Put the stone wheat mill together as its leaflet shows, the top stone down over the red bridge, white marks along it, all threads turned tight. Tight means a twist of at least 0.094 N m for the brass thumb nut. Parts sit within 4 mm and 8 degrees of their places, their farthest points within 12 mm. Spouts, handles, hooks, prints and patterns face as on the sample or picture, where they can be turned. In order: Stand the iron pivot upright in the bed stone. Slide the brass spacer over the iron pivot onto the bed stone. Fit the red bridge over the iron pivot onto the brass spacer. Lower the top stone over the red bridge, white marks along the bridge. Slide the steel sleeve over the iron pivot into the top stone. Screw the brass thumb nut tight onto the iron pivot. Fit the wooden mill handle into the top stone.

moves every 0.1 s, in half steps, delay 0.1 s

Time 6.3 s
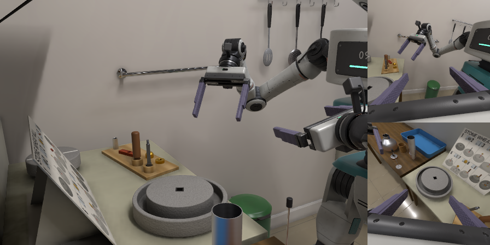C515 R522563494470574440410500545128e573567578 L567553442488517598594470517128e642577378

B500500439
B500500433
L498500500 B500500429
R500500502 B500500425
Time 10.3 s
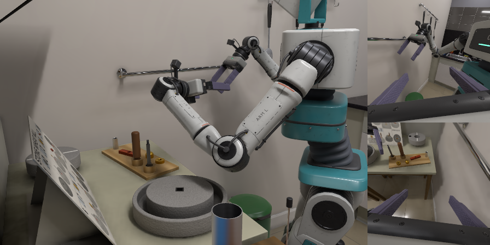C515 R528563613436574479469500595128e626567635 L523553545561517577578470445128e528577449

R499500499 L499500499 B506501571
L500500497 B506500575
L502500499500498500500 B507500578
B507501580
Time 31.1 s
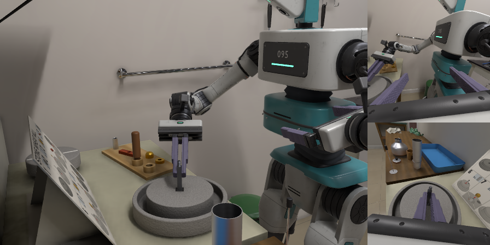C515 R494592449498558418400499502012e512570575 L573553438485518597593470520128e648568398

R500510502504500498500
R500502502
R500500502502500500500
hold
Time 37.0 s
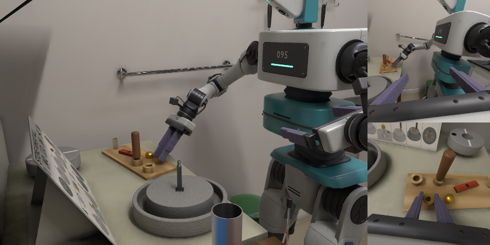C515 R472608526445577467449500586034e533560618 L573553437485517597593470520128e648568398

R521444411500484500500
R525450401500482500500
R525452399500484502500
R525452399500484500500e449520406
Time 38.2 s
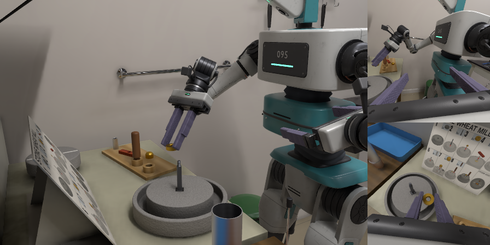C515 R488576463460577450422500563034e506563558 L573553437485517597593470520128e648568398

R522502421498488500500
R514508446498492500500
R507508474498496500500
hold
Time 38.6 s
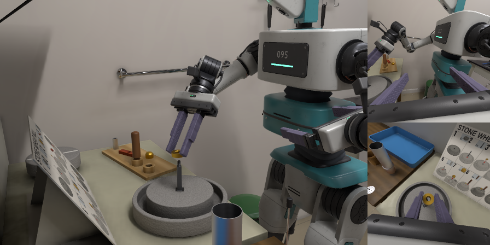C515 R492577447464577447417500556034e507561548 L573553437485517597593470520128e648568398

hold
hold
R500512500
R500526500
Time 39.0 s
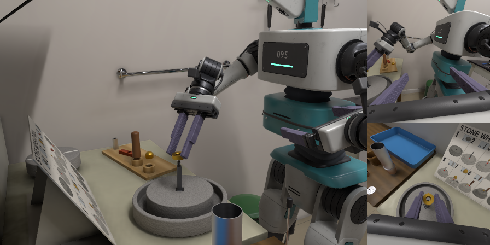C515 R492577447464576446417500556034e507562549 L573553437485517597593470520128e648568398

R500532502
R500534502
R502546500
R500558500
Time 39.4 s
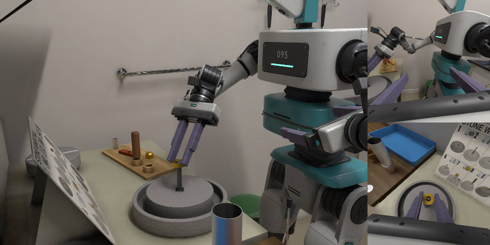C515 R492585447464576446417500556034e509566551 L573553437485517597593470520128e648568398

R500562502
R500560502
R500546500
R500532500500500500515
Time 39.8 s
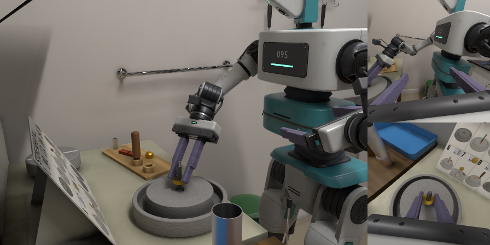C515 R492598448464576447417500556034e512571555 L573553437485517597593470520128e648568398

hold
hold
R500504500
R498504502502500500500
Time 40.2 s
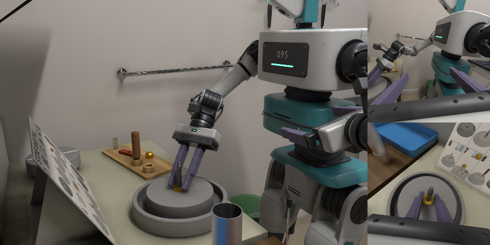C515 R493600447464576446417500556048e513571555 L573553437485517597593470520128e648568398

hold
hold
hold
R502486510
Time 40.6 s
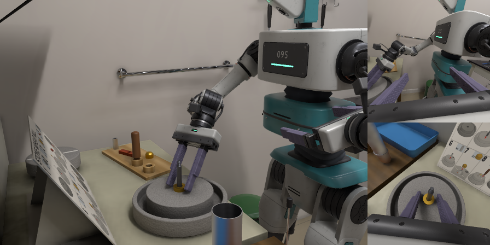C515 R492600447464576446417500556049e513571555 L573553437485517597593470520128e648568398

R505468524
R506464552
R502474580
R499488600502500498500
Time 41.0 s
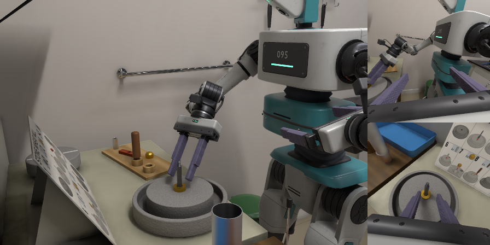C515 R493594458463576447417500556049e511570564 L573553437485517597593470520128e648568398

R497498606
R493502608
R489504608502502498540
R483508607502502498540
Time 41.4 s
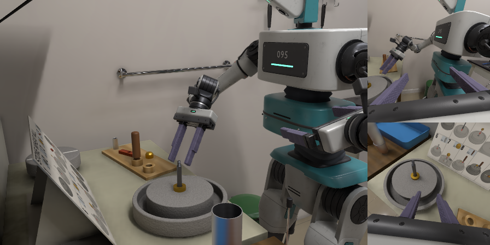C515 R492594479464577447417500556049e512568582 L573553437485517597593470520128e648568398

R475512603502500500540
R467514601502500500540
R459516599502500498540
R451520596502500498536
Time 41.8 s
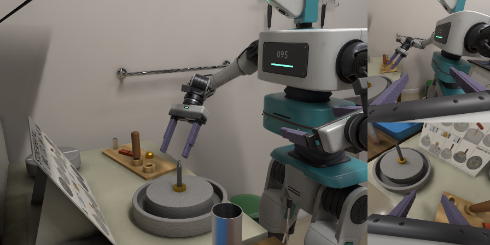C515 R486596501464578448418500557088e520559607 L573553437485517597593470520128e648568398

R447520592
R441518588
R435516584502502500500
R428514580
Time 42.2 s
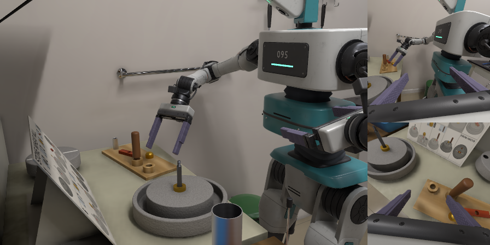C515 R472601523465579449418500557115e529542625 L573553437485517597593470520128e648568398

R424512576
R418510573
R418510569502500500500
R420508564
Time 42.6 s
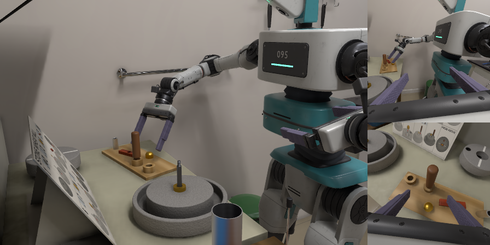C515 R455603539465579450418500557115e530538627 L573553437485517597593470520128e648568398

R426508560502502500500
R441506548502502500500
R463506533
R480502517
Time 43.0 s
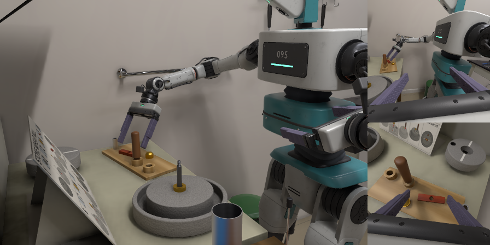C515 R443604549466580450418501558115e528540625 L573553437485517597593470520128e648568398

hold
hold
hold
R498518496500502500500
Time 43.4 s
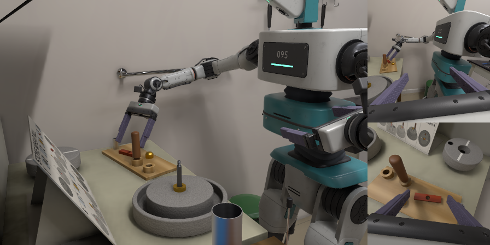C515 R441604550465580451418500558115e527541624 L573553437485517597593470520128e648568398

R494536490500504500500
R492544488
R494538488
R496522494
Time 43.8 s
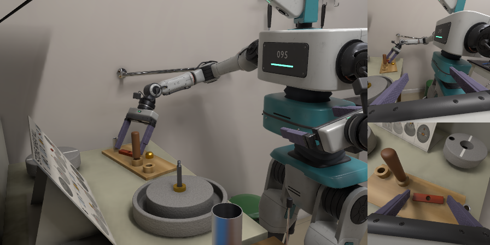C515 R440612549464580451419500559115e526544622 L573553437485517597593470520128e648568398

R498508498
hold
R500502500500500500460
R500502500500500500460
R500502500502500500460
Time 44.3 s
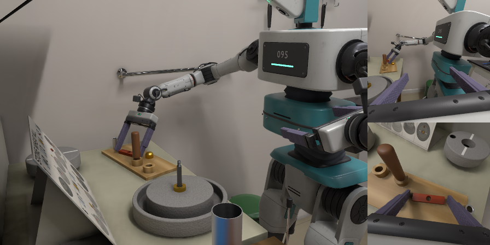C515 R440613548464579451419500559111e526546621 L573553437485517597593470520128e648568398

R500502500502500500460
R500502500500500500490
R500502500500500500490
R500502500500500500490
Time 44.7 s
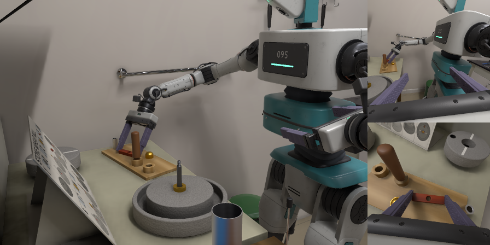C515 R440613548464580451419500559096e526546621 L573553437485517597593470520128e648568398

hold
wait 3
R500484502502502500500
R498462502502504500500
R496430500500510500500
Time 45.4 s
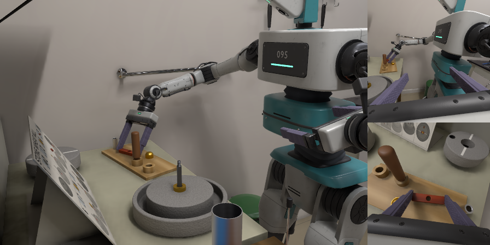C515 R440610548463580452420499560096e526544622 L573553437485517597593470520128e648568398

R498410500498516500500
R500398500500518500500
R504398492500520498500
R511406474500520498500
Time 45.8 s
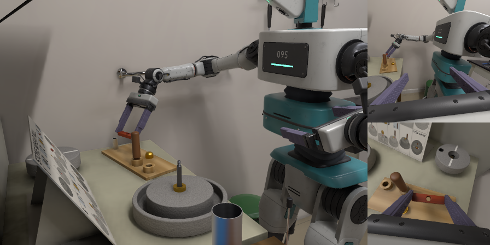C515 R440591548458580457428500569096e527539624 L573553437485517597593470520128e648568398

R523420453500520500500
R534444431500520500500
R541470417500520500500
R545488409498520500500e456532447
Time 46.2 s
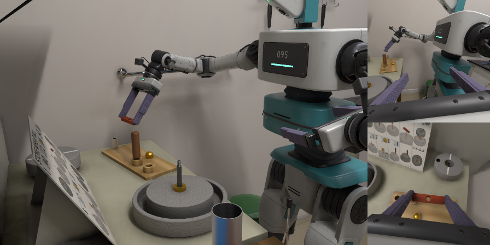C515 R445576536452580464439500580096e522538621 L573553437485517597593470520128e648568398

R545496409498520500500e452534433
R547498409500520500500e448536420
R547498409500520500500
R547498409500520500500
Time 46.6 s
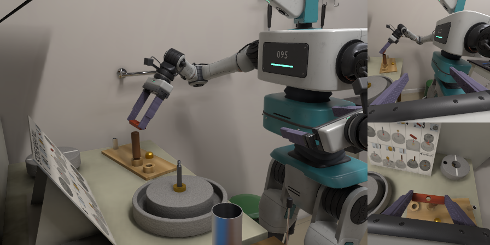C515 R457575514446580473454499589096e509548601 L573553437485517597593470520128e648568398

R547498409498520498500
R549498408498520498500e462508385
R549498408500518500500e463478389
R547496409500518500500e467458389
